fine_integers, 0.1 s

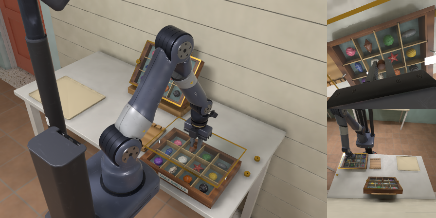R 420 -90 907, 0 0 -100, 0 -100 0, 21. Base. Camera -450 -535 1840, 64 46 -61, 60 -80 3
41990,-9048,90744,31395,45,20,2119,0,0,0

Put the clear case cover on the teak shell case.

39132,-9139,90426,31399,33,-74,1163,-2,-14,0
